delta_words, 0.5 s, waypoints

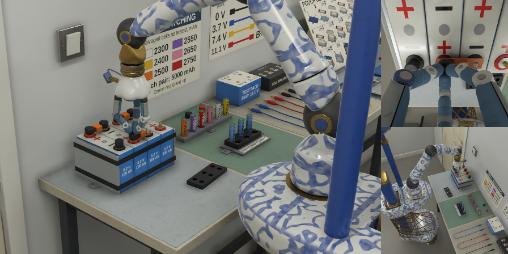R -133 699 1478, -1 100 0, 94 0 34, 4, tips 0 -10 146, 8 6 146, -8 5 146. Base. Camera 853, 1 43 91, 100 -2 0

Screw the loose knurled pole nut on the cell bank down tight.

R right 1 up 5 ccw 29 open 4t500499500i501501500m497501501 B500500500
